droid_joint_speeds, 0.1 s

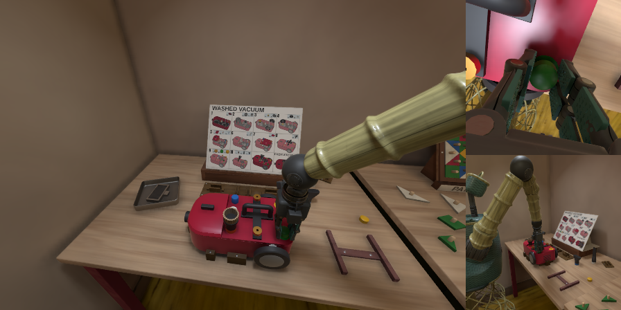R joints 149 15 40 132 -49 -42 60, 496 -20 151, 1 0 -100, 21 -98 0, 29. Torso joints 590. Base. Camera 135 29 626, 81 28 -52, 33 -94 0

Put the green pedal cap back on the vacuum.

[0.00, 0.00, 0.00, 0.00, 0.00, 0.00, 0.00, 0.65, 0.000, 0.000, 0.000, 0.00]
